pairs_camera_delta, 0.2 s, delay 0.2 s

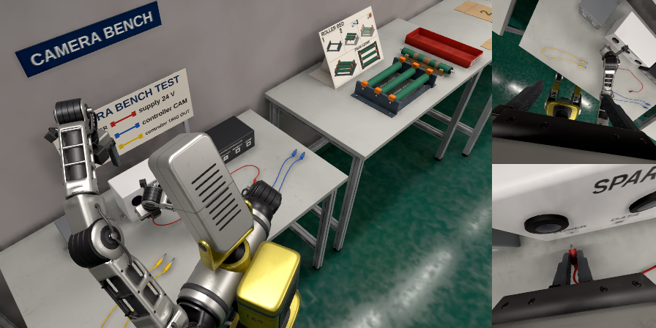R -374 195 1533, -24 40 88, 75 -50 43, 13. L -372 35 1008, 4 69 72, 43 -66 61, 110. Base. Camera 1281, -4 -69 -72

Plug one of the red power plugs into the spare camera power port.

R: position x=-8 y=+0 z=+9 rotation rx=+0.0 ry=+0.2 rz=+0.5 grip=-12 | L: position x=+0 y=-1 z=+0 | base forward=+0 left=+0 turn_left=+0.0
